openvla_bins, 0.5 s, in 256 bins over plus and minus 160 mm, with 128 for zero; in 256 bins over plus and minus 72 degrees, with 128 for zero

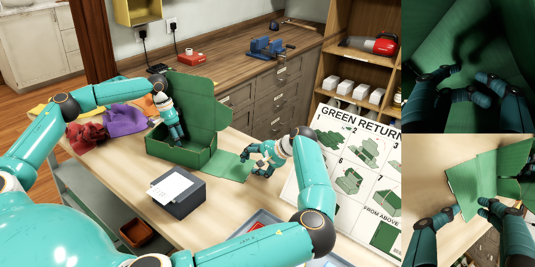R 164 102 1050, -48 37 80, -56 -83 5, 31, tips 0 -23 144, 12 25 146, -12 25 146. L -78 35 1181, 30 85 44, -38 -32 87, 4, tips 0 21 139, 12 -20 146, -12 22 97. Base. Camera 1555, -2 -83 -55

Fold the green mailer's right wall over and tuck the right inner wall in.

118 125 132 128 128 128 85 128 126 129 128 128 128 128 128 128 128 128 128 128 128 128 10 128 127 127 128 128 128 128 128 128 128 128 128
